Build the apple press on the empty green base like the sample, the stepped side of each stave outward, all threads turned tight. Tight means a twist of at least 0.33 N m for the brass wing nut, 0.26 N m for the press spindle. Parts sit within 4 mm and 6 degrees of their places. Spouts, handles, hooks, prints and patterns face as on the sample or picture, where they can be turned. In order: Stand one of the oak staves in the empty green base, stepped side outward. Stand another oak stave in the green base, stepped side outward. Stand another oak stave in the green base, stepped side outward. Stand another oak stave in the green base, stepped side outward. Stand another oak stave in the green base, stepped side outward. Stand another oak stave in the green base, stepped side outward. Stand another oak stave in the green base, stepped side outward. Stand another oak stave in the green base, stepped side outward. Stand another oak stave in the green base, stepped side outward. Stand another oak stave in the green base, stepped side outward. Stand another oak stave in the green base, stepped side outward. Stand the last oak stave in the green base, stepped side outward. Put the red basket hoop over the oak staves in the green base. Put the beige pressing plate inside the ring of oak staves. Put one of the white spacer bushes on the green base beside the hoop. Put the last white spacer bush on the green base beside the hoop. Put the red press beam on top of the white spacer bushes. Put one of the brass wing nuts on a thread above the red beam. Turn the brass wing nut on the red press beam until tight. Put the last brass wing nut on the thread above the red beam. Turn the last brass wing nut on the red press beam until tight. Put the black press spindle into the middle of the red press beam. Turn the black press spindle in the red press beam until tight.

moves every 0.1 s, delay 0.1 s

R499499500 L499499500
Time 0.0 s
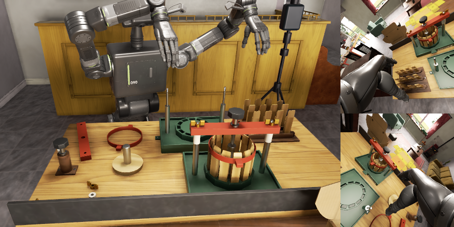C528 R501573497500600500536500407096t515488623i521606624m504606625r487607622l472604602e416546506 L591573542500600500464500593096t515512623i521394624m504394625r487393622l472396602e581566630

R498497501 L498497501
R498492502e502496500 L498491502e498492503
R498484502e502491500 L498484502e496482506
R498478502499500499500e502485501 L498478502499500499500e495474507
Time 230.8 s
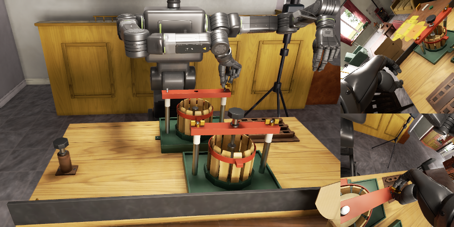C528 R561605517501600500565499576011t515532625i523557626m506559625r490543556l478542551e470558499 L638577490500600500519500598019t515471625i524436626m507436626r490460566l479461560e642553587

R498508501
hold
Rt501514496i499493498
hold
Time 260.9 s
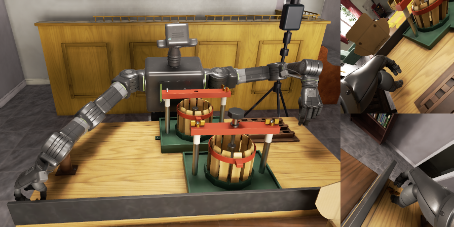C528 R392665406499600500401499489030t515524624i524569625m507570626r490540566l478539560e420629487 L638635490500600500519500598019t515471625i524436626m507436626r490460566l479461560e642614586

R499510501t500504500i500495500m500494499
Rt500504500i500495500m500494500
Rt500504500i500495500m500495500
Rt500504500i500495500m500495500
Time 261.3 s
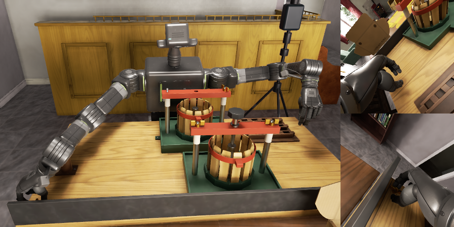C528 R392668406499600500401499489023t515526624i524564625m507563625r490540566l478539560e420631488 L638635491500600500519500598019t515471625i524436626m507436626r490460566l479461560e642614586

Rt500505500i500495500m500495500
Rt500505500i500494500m500495500
Rt500506500i500494500m500495500
Rt500502500i500494500m500499500
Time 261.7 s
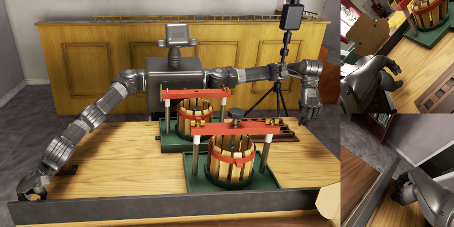C528 R393668406500600500401500489014t515529625i524558626m507558626r490540566l478539560e420631488 L638635491500600500519500598019t515471625i524436626m507436626r490460566l479461560e642614586

Rt500506499i500498499m500498499
Rt501512497i499496498m499496498r500500498l501500498
Rt502519494i498494497m499492496r500500497l501500497
R498500502t502520493i498492497m499492496
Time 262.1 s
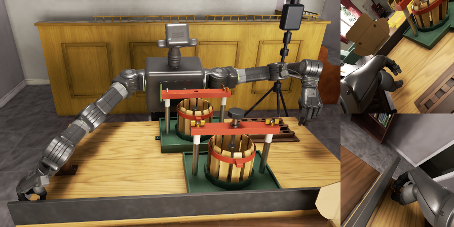C528 R393668406500600499401500489012t515530625i524556626m506557625r490540565l479539559e420631488 L638635491500600500519500598019t515471625i524436626m507436626r490460566l479461560e642614586

R498495502t502520494i498491497m500491496r500500497l501500497
R500487502i498490496r500500497
R505478506500495500500t501518494l501500498
R510473512500489500500m499491496r500500497l500500498
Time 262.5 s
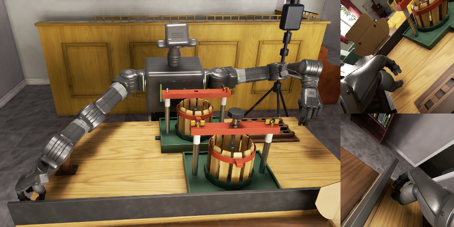C528 R393665406499600500401499489010t516532624i524557626m507556625r490540561l479539555e420631488 L638635490500600500519500598019t515471625i524436626m507436626r490460566l479461560e642614586

R516474519500482500500
R522474523500476499500r500501497l500500498e467511521
R527471529501470499500e465508524
R532466535501464500500e467504525
